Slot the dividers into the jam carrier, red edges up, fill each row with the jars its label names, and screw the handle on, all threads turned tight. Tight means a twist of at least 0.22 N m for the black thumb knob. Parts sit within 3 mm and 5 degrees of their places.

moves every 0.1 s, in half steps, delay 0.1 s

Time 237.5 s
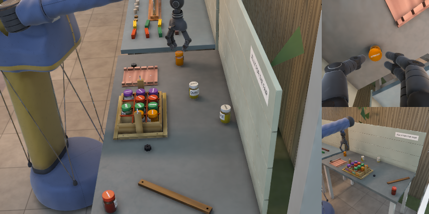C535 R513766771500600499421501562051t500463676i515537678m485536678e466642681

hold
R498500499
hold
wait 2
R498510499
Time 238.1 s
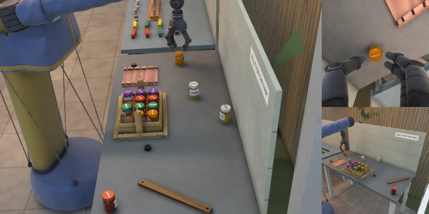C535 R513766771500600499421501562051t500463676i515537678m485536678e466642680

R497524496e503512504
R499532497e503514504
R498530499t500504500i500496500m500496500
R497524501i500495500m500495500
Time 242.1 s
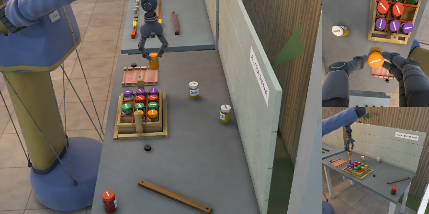C535 R478737696500600501400500493035t500470676i515527677m485529678e429609608

R452482409497478501500e425488429
R452480409499476502500e420490431
R452482409499476502500e417494432
R454482410497476501500e416498434
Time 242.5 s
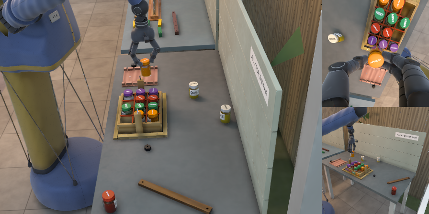C535 R469733675500600500403500475035t500470676i515527677m485529678e412607591

R454486410497478501500e415500440
R454488410499478502500e411504440
R452492409499476502500e410510442
R452500409498476499500e411518445
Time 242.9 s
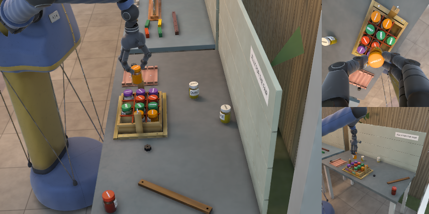C535 R459730654500600500409500458035t500470676i515527677m485529678e393607576

R453510412498478499500e414526448
R455522412497478501500e423534453
R461542424497478501500e439542460
R468560441497478501500e462544469
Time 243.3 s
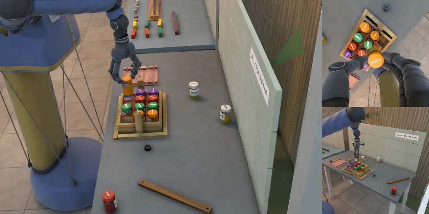C535 R449733634500600500418500443035t500470676i515527677m485529678e374613563

R481564465497482501500e486540478
R493556488498486499500e503530488
R498538499498490499500e509518495
R497518501e505510498
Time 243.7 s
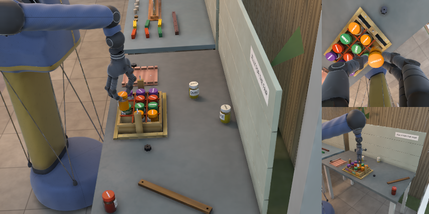C535 R445746624499600500427500431035t500470676i515527677m485529678e369622558

R499506502e501504498
R498500504
R498498504
hold
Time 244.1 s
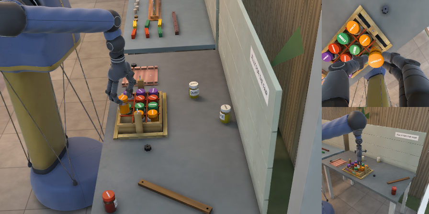C535 R445749624499600499428499430035t500470676i515527677m485529678e370623558

hold
hold
hold
R500498504
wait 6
R498518504
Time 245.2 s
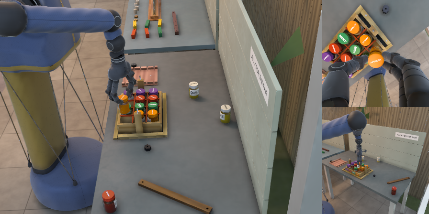C535 R445749624500600499428499430035t500470676i515527677m485529678e371623558

R500538504e511536490
R501548503e513556486
R501550503
R498548504
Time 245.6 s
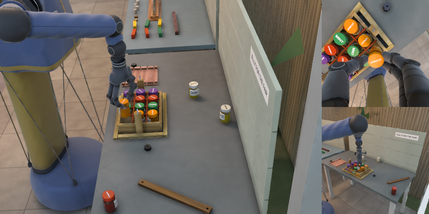C535 R445756625499600499428499430035t500470676i515527677m485529678e373629557

R498544504
R498546504e507542490
R497544501e503554488
R497532501e502540492
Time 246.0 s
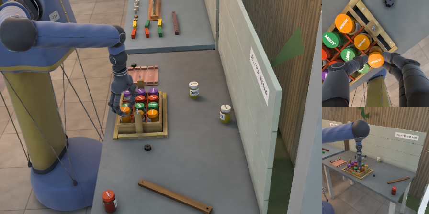C535 R445767625499600499429499430035t500470676i515527677m485529678e377637556

R499518502t500510498i500493499m500491498
R500506504t500503499i500498499m500497499
Rt500499500i500501500m500501500
Rt500498500i500502500m500502500
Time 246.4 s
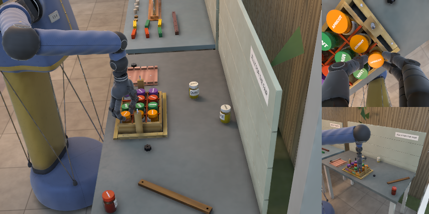C535 R445772625499600499429499430036t500470676i515527678m485529678e377642555

Rt500497500i500502500m500503500
Rt500498500i500502500m500502500
Rm500501500
Ri500502500
Ri500502500
Ri500502500
hold
R499496502
R499480502
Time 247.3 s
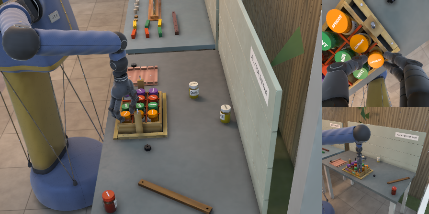C535 R445772625499600499429499430043t500466676i515532678m485532678e377642555

R497460501t500496500i500505500m500504500
R497442488500506500500
R496432467500514500500
R494442438500520500500t500498500i500501500e433486484
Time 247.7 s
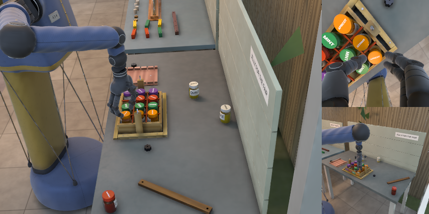C535 R445765623500600499427499431049t500464677i515535678m485535678e373640554

R491458412499522502500t500499500e425498480
R489476397499522502500e423512479
R490488394500524500500e428516484
R489498391497524501500
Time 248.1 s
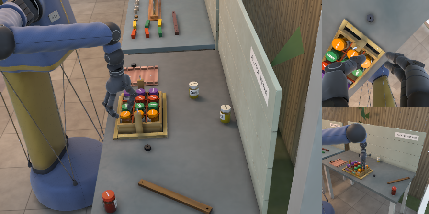C535 R444755605499600500417500444052t500462677i515537678m485536678e357639550

R489504393497522501500
R489508393497522501500
R489510393498522499500e455520492
R489512393498522499500e465518495
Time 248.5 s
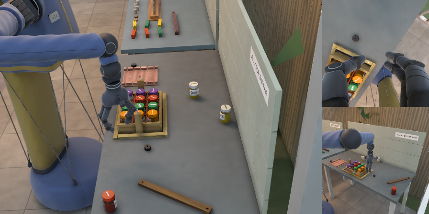C535 R442756581499600501409499459052t500462677i515537678m485536678e344645546

R489514393496522500500e469518494
R490514394496522500500e478518496
R489512393498524499500e481516498
R489512393498524499500e487510499
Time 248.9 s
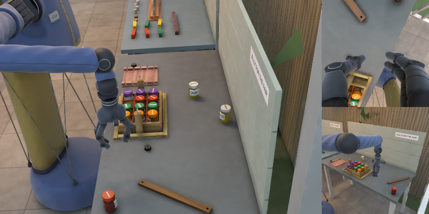C535 R441759557499600500403499475052t500462677i515537678m485536678e337648545

R489514391496522500500
R489514391496522500500
R489514393497522501500
R489512393498522499500
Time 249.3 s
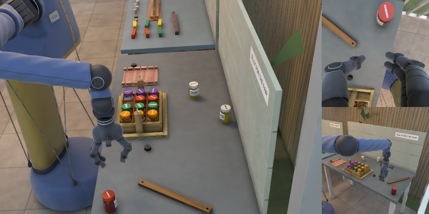C535 R439762533499600501400499493052t500462677i515537678m485536678e335651544

R491510396496522498500e520500500
R491510412496518500500
R495506431496514500500
R496504456496510500500
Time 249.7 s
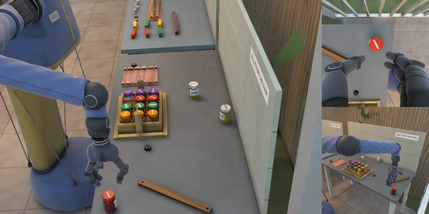C535 R437765510499600501400499508052t500462677i515537678m485536678e338651545

R499502479
R498500495498502499500
hold
hold
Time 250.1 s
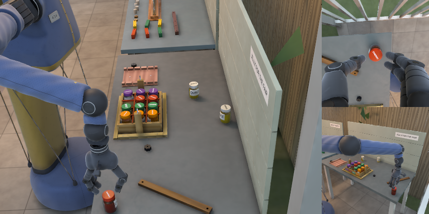C535 R436766504499600500401499513052t500462677i515537678m485536678e340652545

hold
R499510502
R499522502
R497530501
